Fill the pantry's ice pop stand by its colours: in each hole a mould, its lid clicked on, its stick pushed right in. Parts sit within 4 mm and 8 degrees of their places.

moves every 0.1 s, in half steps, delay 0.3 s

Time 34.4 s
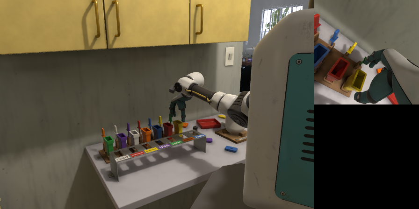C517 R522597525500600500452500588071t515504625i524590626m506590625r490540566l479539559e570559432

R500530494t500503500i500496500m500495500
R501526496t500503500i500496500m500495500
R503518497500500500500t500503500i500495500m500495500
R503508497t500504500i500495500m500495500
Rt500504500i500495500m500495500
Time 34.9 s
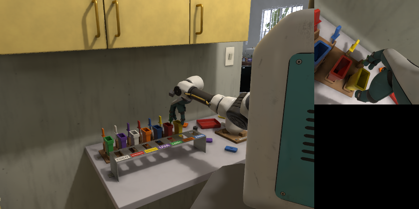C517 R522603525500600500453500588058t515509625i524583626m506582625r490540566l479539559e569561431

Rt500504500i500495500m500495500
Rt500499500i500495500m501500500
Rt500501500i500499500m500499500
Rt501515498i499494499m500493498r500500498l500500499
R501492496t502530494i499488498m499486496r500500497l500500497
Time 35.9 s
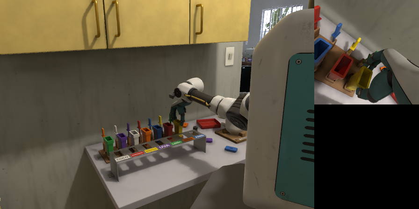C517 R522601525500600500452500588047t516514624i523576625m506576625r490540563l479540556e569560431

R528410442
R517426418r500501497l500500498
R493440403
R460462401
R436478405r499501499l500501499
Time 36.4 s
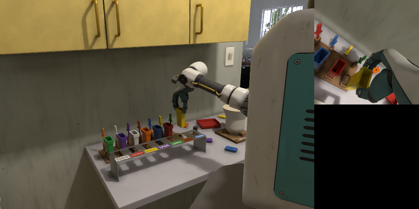C517 R526582516500600501453500588047t515514624i523576625m507576625r491540559l479540553e587553433

R420490412
R415496415
R415498418t503538489r500501499l500501499
R416498416
R416496416
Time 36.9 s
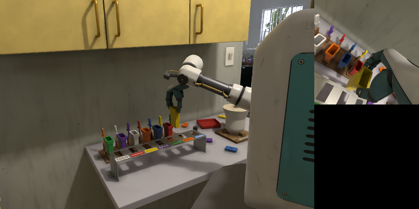C517 R512577495500600500453500588047t515514624i523576625m507576625r490542557l478541552e584561429

R416498416
R421504420
R428512427
R445520444
R466524463
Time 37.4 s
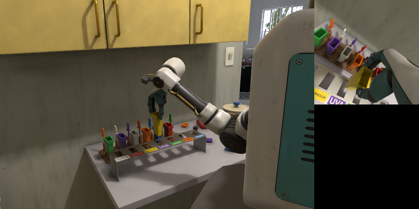C517 R492577476500600500453500588047t515514624i523576625m507576625r490542556l478542551e555577415

R486518483
hold
hold
hold
hold
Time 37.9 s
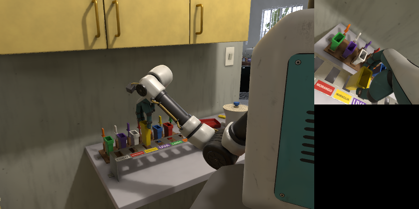C517 R484582468500600500453500588047t515514624i523576625m507576625r490542556l478542551e545581405

hold
hold
hold
R503494497
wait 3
R500502497
R500506497499498502500
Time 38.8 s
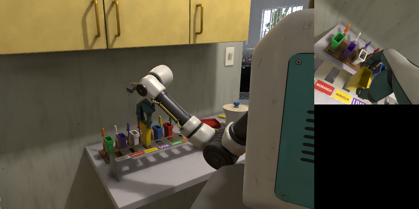C517 R484582468500600500453500588047t515514624i523576625m507576625r490542556l478542551e545581405

R500518497
R500528497
R500552497
R501570496
R501578496
R503572497
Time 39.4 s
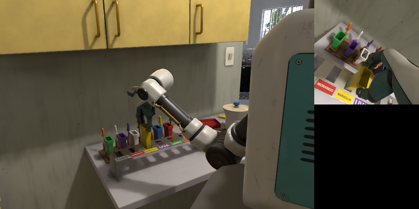C517 R484588468499600499452501588047t515514624i523576625m507576625r490542556l478542551e548583404

R501554498
R500534497
R500514497
hold
hold
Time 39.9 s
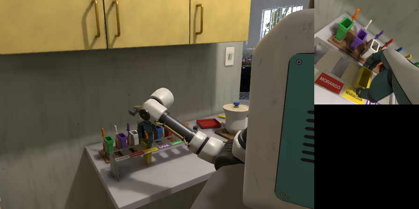C517 R484604468499600499452501588047t515514624i523576625m507576625r490542556l478542551e552587399

Rt502530493i499485497m499485496
R500500497t501510499i500495499m500495499
R500498497t500499500i500501500m500501500
R500494497t500497500i500503500m500503500
R500480497t500496500i500505500m500505500
R497464503t500488499i500516500m500516500r500500503l501498502
R485450524t500491500i500512500m500513500r500499504l500499503
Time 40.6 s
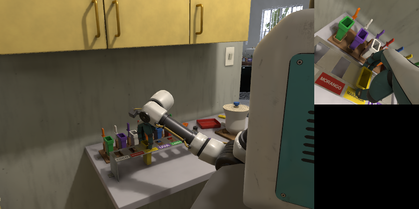C517 R484604468499600499452500588051t515511625i524577625m506577625r490542556l478542551e552587399

R470446551t500496500i500506500m500507500r500500505l501498505
R458450575501500498500r500499504l500499503
R451462587t500502500r500500503l501498503
R451488587r500500502l501499503
R453510581r500500502
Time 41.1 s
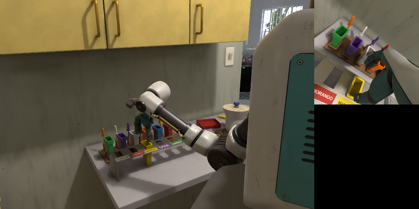C517 R479595476500600499452501588074t515502624i524590626m506591625r490542562l479540556e544580406

R466520563503500500500r500500502l500500502
R474516543
R486510522r500499501
Rr500499501
hold
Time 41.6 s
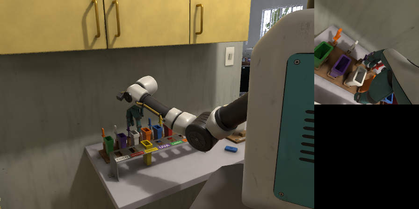C517 R470596494501600499452501588072t515503624i524590626m506591625r490541565l479539559e532568414

hold
R501508496t500505500i500496500m500495500
R501520496502502501500
R501530496t500505500m500495500
R501528498t500505500i500496500m500495500
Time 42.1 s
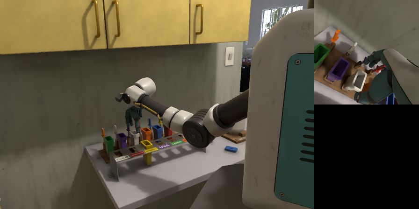C517 R469597495500600500452500588070t515504624i524589626m506589625r490540566l479539559e531567414

R501518498i500496500m500495500
R501508498t500504500i500496500m500495500
Rt500504500i500495500m500495500
Rt500504500i500495500m500495500
Rt500499500i500495500m500498500
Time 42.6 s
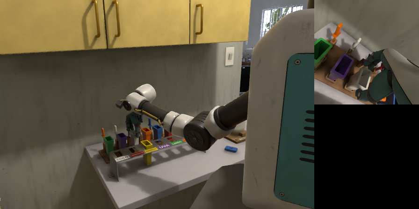C517 R469603495500600500452500588055t515512624i524583626m506581625r490540566l479539559e531569413

Ri500495500m500501500
Rt500507499i500497499m500496499
R501492496t501523496i499492498m500489497r500500498l500501498
R501478496t503536491i498485497m499484495r500500497l501500497
R501456496t503538490i498482497m499482495r500500497l501500497
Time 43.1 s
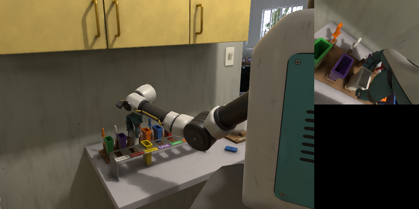C517 R469604495500600500452500588051t515512624i524577626m506578625r490540566l479539559e532569413

R504426493t503538489i498481496m499481494r500500497l501501497
R506404484r500500497l501500498
R515396460r500500497l500500498
R523406436t503537489r500500497l500500498
R515426411
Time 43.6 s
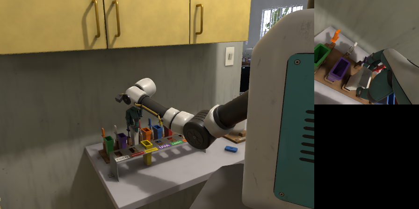C517 R469592494500600501452499588047t515515624i523577625m506577625r490540561l479540555e531567414

R499444395498500499500r500501498l500501498
R475474387
R455500389
R444520393r499501499l500501499
R443524403
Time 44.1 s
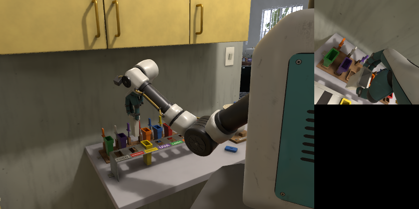C517 R471576475500600501453499588047t515515624i523577625m506577625r491541558l479540552e530573407

R453520422
R465514442r500501499l500501500
R482506469
R493502486
hold
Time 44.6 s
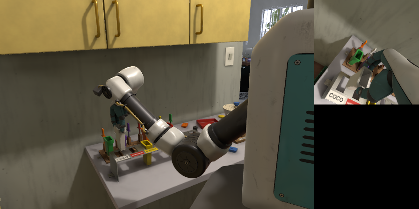C517 R459581454500600500453500588047t515515624i523577625m506577625r490542557l478542551e520576388

hold
hold
R500498497499498502500
R500502497497496500500
R498514499
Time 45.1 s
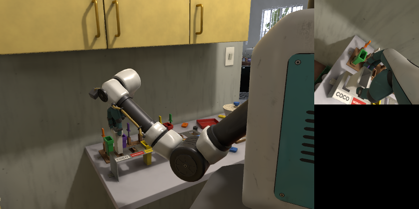C517 R458582453500600500453500588047t515515624i523577625m506577625r490543556l478542551e519576387

R500528497
R500552497
R503570497t502537489
R503578497
R501570498502500501500
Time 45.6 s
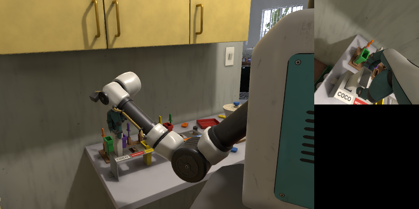C517 R457588453500600499451501587047t515515624i523577625m506577625r490543556l478542551e521578386

R500554497
R500536497
R500516497
hold
hold
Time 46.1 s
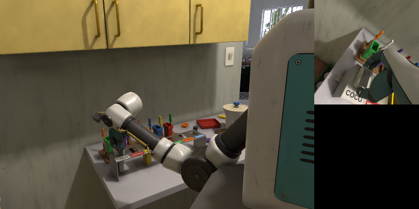C517 R457603453500600499451501587047t515515624i523577625m506577625r490543556l478542551e526583383

Rt501529493i499485497m500485496
R500498497t500510499i500495499m500495499
R500496497t500499500i500501500m500501500
R501492496t500497500i500503500m500503500
R503478497t500496500i500505500m500505500
R499464502t500487500i500515500m500515500r500499502l501498503
R485456527t501490500i500511500m500511500r500498506l500499503
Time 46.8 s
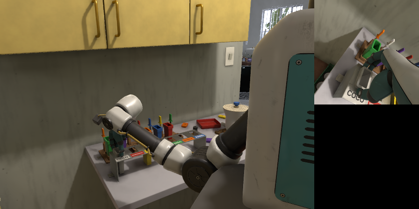C517 R457604453500600499451501587052t514512624i523579625m506579625r490543556l478542551e526583383

R471458554t501495500i500505500m500505500r500500505l500498505
R457462579r500499503l500499503
R451470587t500501500r500500502
R451484587r500500502l501500502
R455496582503502500500r500500502
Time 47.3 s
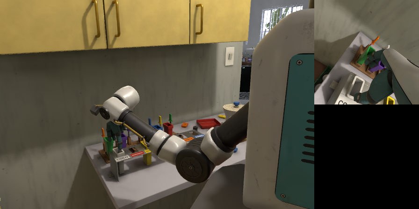C517 R453596462500600499451501587073t515502624i523590625m506590625r490541562l478540556e521575392

R466508563r500500502
R475512542r500500502l500500502
R488510521
Rr500499501
hold
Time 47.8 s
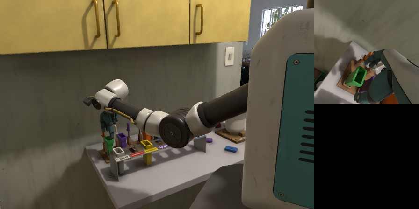C517 R443596480501600499452501587072t515503624i523590625m506590625r490541565l479540558e512559404

R501496496
hold
R501504496t500505500i501495500m500495500
R501518496
R501528496t500505500i500495500m501495500
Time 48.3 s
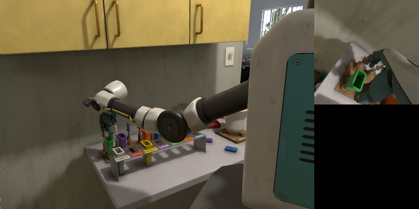C517 R442597481500600500452500588072t515503624i523590625m506590625r490540566l478540559e512558404

R501530496t500505500i500495500m501495500
R500522497t500505500i500495500m500495500
R503514497t500505500i500495500m500495500
R501504498t500504500i500495500m500495500
Rt500504500i500495500m500495500
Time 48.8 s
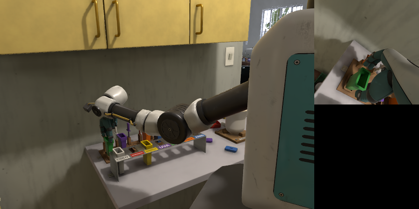C517 R442603481500600500452500587056t515511624i524582625m507582625r490540566l478540559e512559404

Rt499500500i500499500m500499500
R501496496t500514498i499494499m500494498r500500499l501500499
R501486496t502529495i499488498m499488497r500500497l500500497
R501470496t503538490i498482497m499483495l501500497
R501444498i498482496r500500497
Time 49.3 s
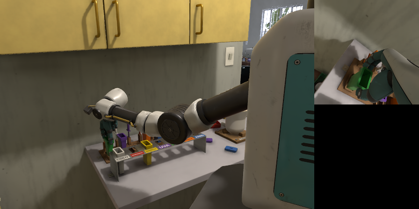C517 R442604481500600500452500587050t515513624i524578625m507578625r490540566l479540559e512559404

R501418498t504537489i498479496m500480494r500500497l501501498
R508398496l500500498
R518388491r500500497l500500498
R540396487
R566414480t503538488r500501497l500501498
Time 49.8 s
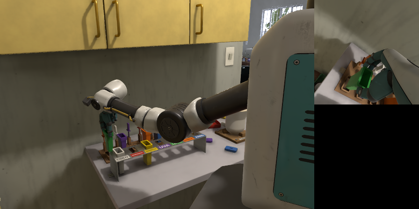C517 R443591481500600500452500588047t515516625i523577625m507577625r490540561l479540555e511557405

R590444474
R605470468
R613488472r499501499l500501498
R616500477
R614508489
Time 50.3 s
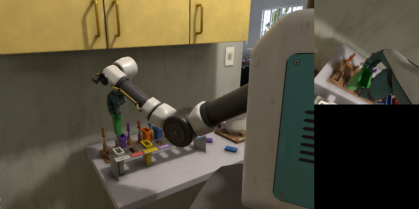C517 R461573476500600501452499588047t515516624i524577626m507577625r490541557l479541552e519565406

R615514500r500501499
R616520511497502500500
R614522520
R607522525
R603522527500500500500
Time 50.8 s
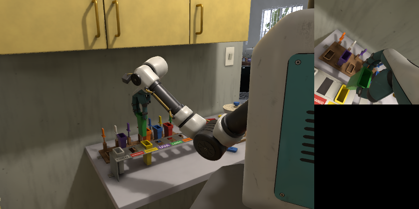C517 R486576475500600500452500588047t515516624i524577626m507577625r490542556l478542551e546576413

R590518523
R568514518
R542506509
hold
R503498500
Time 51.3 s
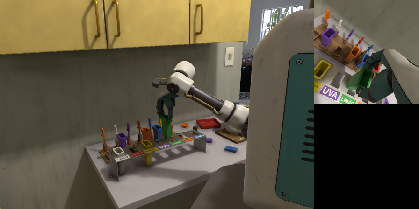C517 R508582481499600500452500588047t515516624i524577626m507577625r490542556l478542551e584568424

hold
hold
hold
hold
R500498497500498500500
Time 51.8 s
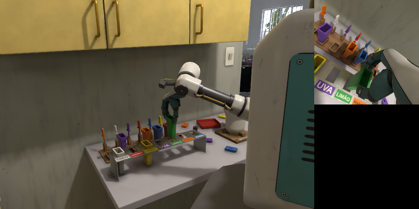C517 R511582482499600500452500588047t515516624i524577626m507577625r490542556l478542551e590564426

R498500499
R498512499498498499500
R498528499
R498552496
R500570497
R500578497
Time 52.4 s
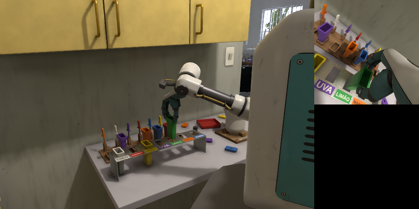C517 R511585482500600499451501587047t515516624i524577626m507577625r490542556l478542551e589565425

R500572497
R500554497
R500536497
R500516497
hold
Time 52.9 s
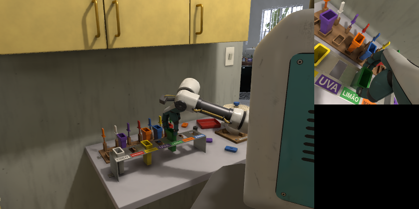C517 R511600482500600499451501587047t515516624i524577626m507577625r490542556l478542551e588573417

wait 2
R498498499t501520496i499490498m499490498
R498496499t500501500i500500501m500499500
Rt500498500i500502500m500502500
R500490497t500497500i500504500m500504500
R500476500t500490500i500510500m500510500r500499502l500499501
